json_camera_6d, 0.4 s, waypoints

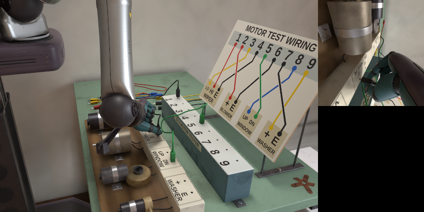R -8 66 812, 67 43 60, -47 -38 80, 3, tips 16 35 123, 16 60 124, 7 45 63, -10 44 55, -22 42 51. Base. Camera 489, 0 -90 -43
{"arm": {"position": [-0.008, 0.066, 0.812], "rotation": [-0.571, 0.819, 0.056, -0.469, -0.381, 0.797], "gripper": 0.003, "thumb": [0.016, 0.035, 0.123], "index": [0.016, 0.060, 0.124], "middle": [0.007, 0.045, 0.063], "ring": [-0.010, 0.044, 0.055], "little": [-0.022, 0.042, 0.051]}, "base": [0.000, 0.000, 0.000]}

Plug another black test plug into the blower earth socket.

{"arm": {"position": [-0.006, 0.047, 0.806], "rotation": [-0.571, 0.819, 0.056, -0.469, -0.381, 0.797], "gripper": 0.000, "thumb": [0.015, 0.037, 0.123], "index": [0.016, 0.058, 0.124], "middle": [0.007, 0.045, 0.063], "ring": [-0.010, 0.044, 0.055], "little": [-0.021, 0.042, 0.051]}, "base": [0.000, 0.000, 0.000]}
